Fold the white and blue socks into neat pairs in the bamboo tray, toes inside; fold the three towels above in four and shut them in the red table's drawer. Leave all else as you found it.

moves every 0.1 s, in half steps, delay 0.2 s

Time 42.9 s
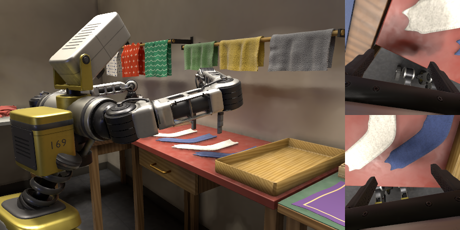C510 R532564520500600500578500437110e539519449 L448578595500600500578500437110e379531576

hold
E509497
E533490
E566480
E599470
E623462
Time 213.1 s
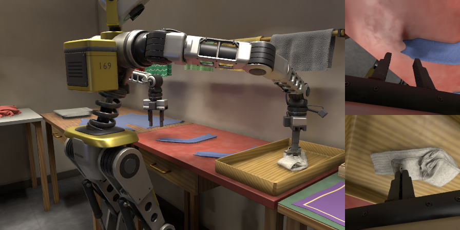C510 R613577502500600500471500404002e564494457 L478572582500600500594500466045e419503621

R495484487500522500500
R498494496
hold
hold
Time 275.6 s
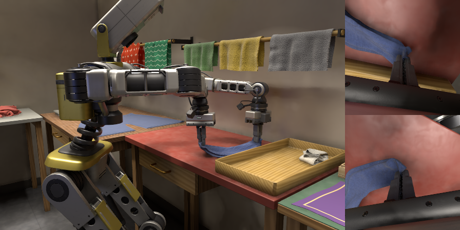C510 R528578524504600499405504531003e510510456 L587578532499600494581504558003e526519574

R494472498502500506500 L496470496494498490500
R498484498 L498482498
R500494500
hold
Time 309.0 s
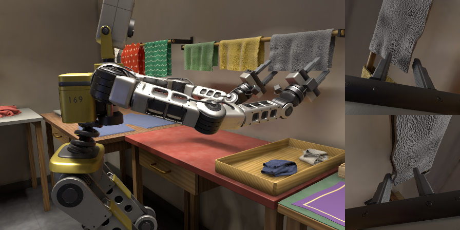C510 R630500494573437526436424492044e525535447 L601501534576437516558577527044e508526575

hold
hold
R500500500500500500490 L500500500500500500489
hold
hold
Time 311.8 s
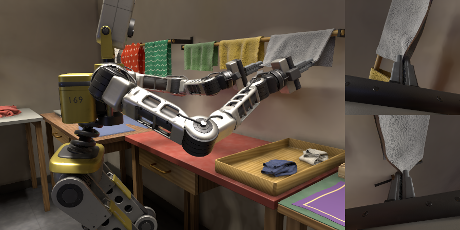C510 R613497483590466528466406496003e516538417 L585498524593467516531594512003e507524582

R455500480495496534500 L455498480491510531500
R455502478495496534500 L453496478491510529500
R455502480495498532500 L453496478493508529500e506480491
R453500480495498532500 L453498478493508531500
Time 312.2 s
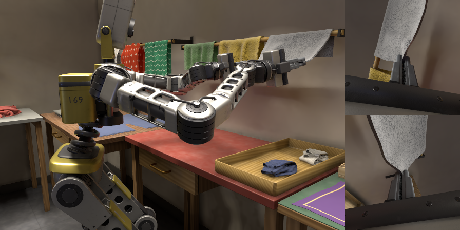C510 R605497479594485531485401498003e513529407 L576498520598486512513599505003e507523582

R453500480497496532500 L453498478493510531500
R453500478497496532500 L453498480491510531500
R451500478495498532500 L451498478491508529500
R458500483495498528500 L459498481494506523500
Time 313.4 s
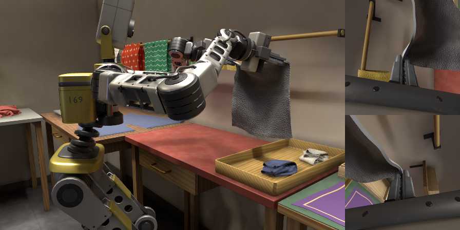C510 R587497471591525534525403505003e505514396 L558497512597526499474597496003e509518575

hold
hold
hold
hold
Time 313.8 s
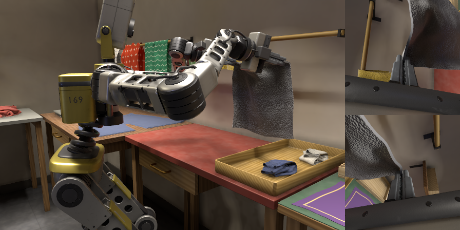C510 R587497471591525534525403504003e505514396 L558497512597525499475597496003e509518575

hold
hold
R500500500500500502500
hold
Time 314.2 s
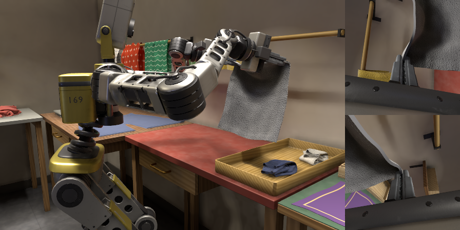C510 R587497471591525534525403504003e505514396 L558497512597525499475597496003e509518575

hold
hold
hold
hold
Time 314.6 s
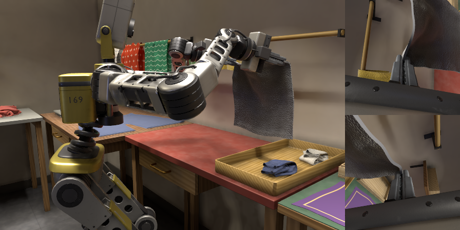C510 R587497471591526534526403505003e505514396 L558497512597525499475597496003e509518575

hold
hold
hold
hold
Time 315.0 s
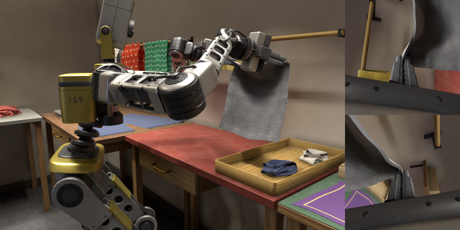C510 R587497471591526534526403505003e505514396 L558497512597525499475597496003e509518575

hold
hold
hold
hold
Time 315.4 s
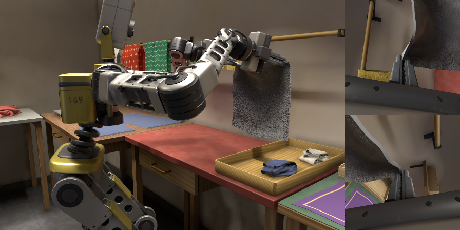C510 R587497472591526534526403505003e505514396 L558497512597525499475597496003e509518575

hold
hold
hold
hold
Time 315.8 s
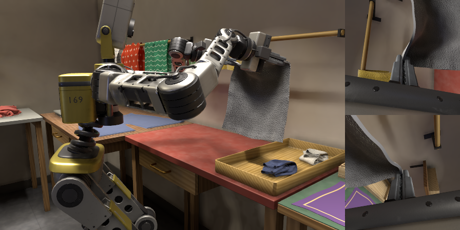C510 R587497471591526534526403505003e505514396 L558497512597525499475597496003e509518575

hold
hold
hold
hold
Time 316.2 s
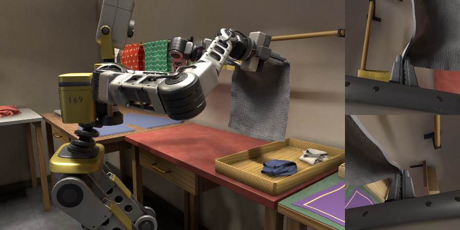C510 R587497471591526534526403505003e505514396 L558497512597525499475597496003e509518575

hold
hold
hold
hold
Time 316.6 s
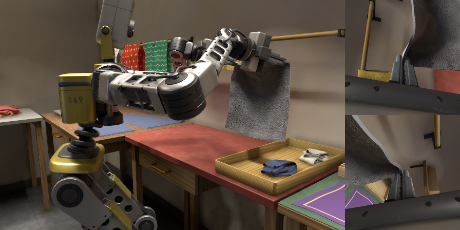C510 R587497471591526534526403505003e505514396 L558497512597525499475597496003e509518575

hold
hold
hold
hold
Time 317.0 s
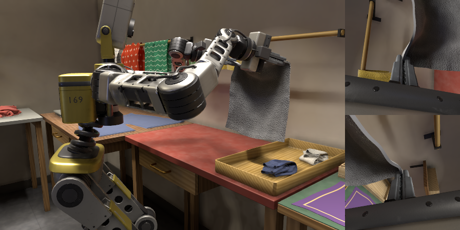C510 R587497471591526534526403505003e505514396 L558497512597525499475597496003e509518575

R484504524496494510500 L494504527496496510500
R468510547495490519500 L485508556495492519500
R462512561494488523500 L480512570494492523500
R462512559494488523500e528478529 L479512567494492523500e489496545
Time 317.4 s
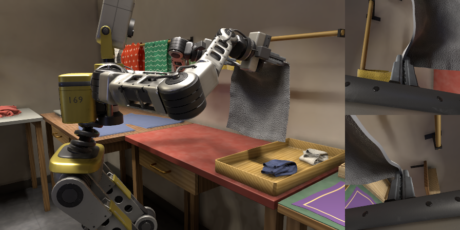C510 R584498475588530536530405507003e508512398 L557498515595530501470595494003e508519578

R463512555494488523500e524476528 L479512565494492523500e483472552
R463512555492488523500 L479510567494492523500e478462561
R462512557492488523500 L481512568494492525500e476464563
R464512557494488523500 L479512565494490525500
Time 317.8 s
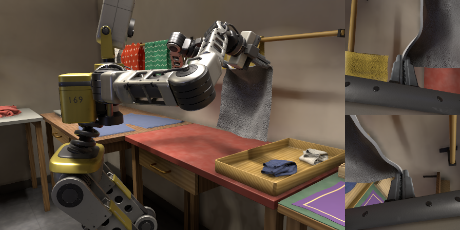C510 R576500487579546541544411514003e513508404 L553500530589545505455589488003e505515589

R475518557492488527500 L480518560492488525500
R489520555488488526500 L481520552488486526500
R495526556485486528500e521490534 L482526548487482528500e468458549
R495524556485486528500e526480563 L480524547487482530500e465452555
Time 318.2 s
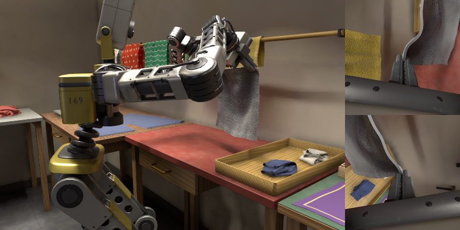C510 R570503499565562544558422523003e520504415 L548503543579561508441578480003e501513598

R493522554483486528500 L478522549485484530500e466474545
R493524556483486528500 L480524547485484528500e472488534
R495524554485486528500 L480524545487484528500e473486530
R493522554488488526500 L480522545487484528500e471488532
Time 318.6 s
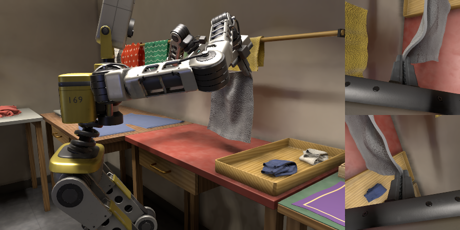C510 R569508509549576543568436536003e524501426 L544508552565575510431564466003e495507606

R493522554486488526500 L480522545485484528500e469490531
R494520550486488524500 L481520543486484526500e469490529
R495512530491492517500 L488512526491490517500e481492517
R498504510 L494504509
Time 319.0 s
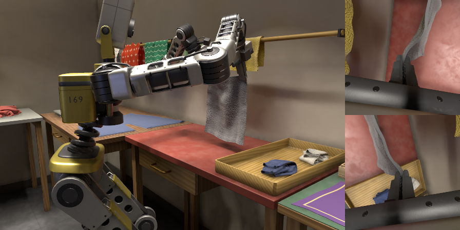C510 R568513522525589537575458551003e527498446 L540514563545589508424542450003e487504614

hold
hold
hold
hold
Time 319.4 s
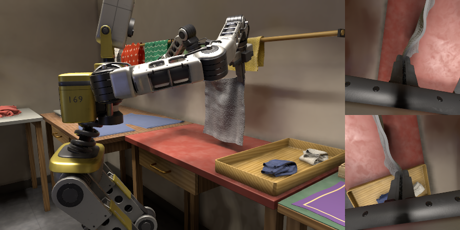C510 R567515525520591535576463553003e528497448 L538514566540591507424538447003e486503615

hold
E501501
E503514
E508541
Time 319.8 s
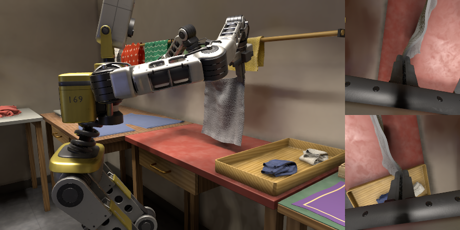C510 R567515525520591535576463553003e528497448 L538514566540591507424538447003e486503615

E514571
E518588
E517584
E512558
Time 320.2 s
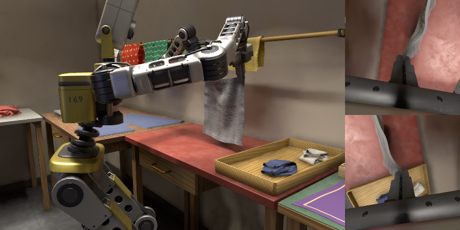C510 R567515525520591535576462553003e528497448 L538514566540591507424538447003e486503615

hold
hold
hold
hold
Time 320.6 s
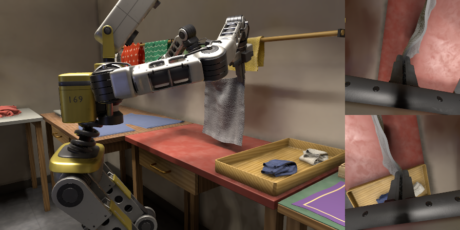C510 R567515525520591535576462553003e528497448 L538514566540591507424538447003e486503615

hold
hold
hold
hold
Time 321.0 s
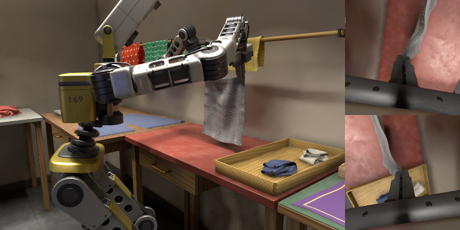C510 R567515525520591535576462553003e528497448 L538514566540591507424538447003e486503615

hold
hold
hold
hold
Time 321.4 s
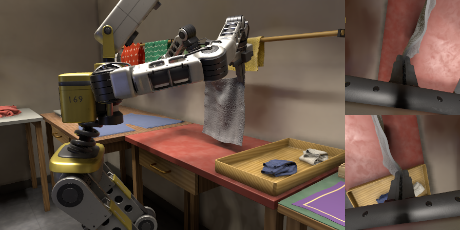C510 R567515525520591535576462553003e528497448 L538514566540591507424538447003e486503615

hold
R495516495497498503500 L494516499497500503500e492500506
R493532488496498507500 L486532497496500507500e484498513
R491542485494500509500 L483540496494500509500e477496519
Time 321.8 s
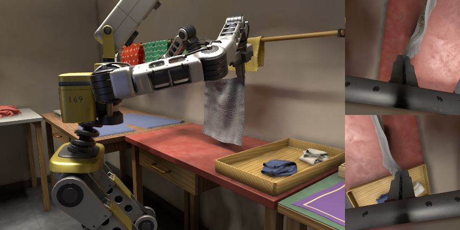C510 R567516525520592535576463554003e528498448 L538516566540592506424537447003e485503615

R489540485494500509500 L481538493494500509500e480494515
R482534483494500507500 L478534488494498507500e482490512
R474530479496500507500 L473532483497500505500e485492511
R471528478497500505500 L470528480497500505500e493498504
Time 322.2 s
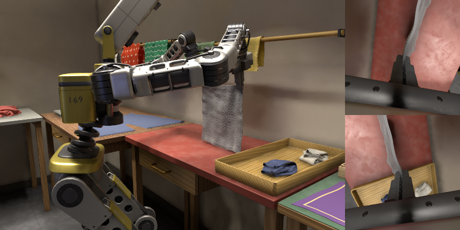C510 R564524521514594531578470555003e528502445 L534524564535594503422530445003e481502619

R470528480497500505500 L470528480496500507500e497506503
R470528480496500507500 L470528480496500507500
R470528480496500507500 L470528480497500505500
R469532477497500505500 L471532478497500505500
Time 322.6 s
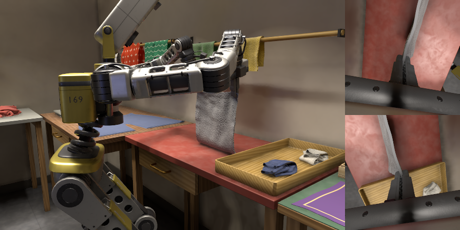C510 R559529517512595529579473555003e528505440 L529529560531595501421526445003e480502619

R469536477497500503500 L469536477497500505500
R469538477497500503500 L469538477497500503500
R469538477497500505500 L469538477497500503500
R467538477497500505500 L469538477497500503500
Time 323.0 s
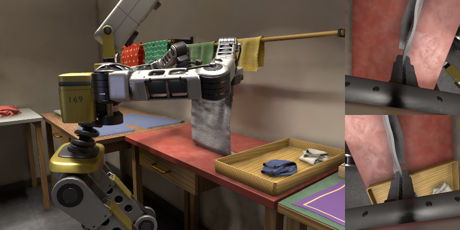C510 R551537512509596527580477556003e527510433 L521537555528596499420523444003e480505620

R467538477497498505500 L467538477497500505500
R469538477 L467538477497500505500
R469538477497500503500 L469538477
R469538477497500503500 L469538477497500503500
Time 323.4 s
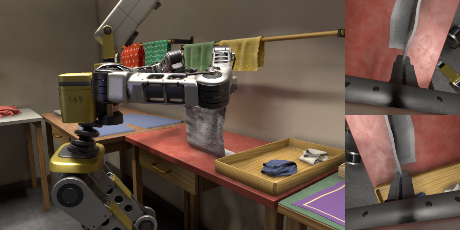C510 R544546507506597525580480557003e525515427 L514546550525597497420519443003e481509619

R467538477497500505500 L467538477497500505500
R467538477497500505500 L467538477
R469538477 L467538477497500503500
R469538477497500503500 L469538477497500503500
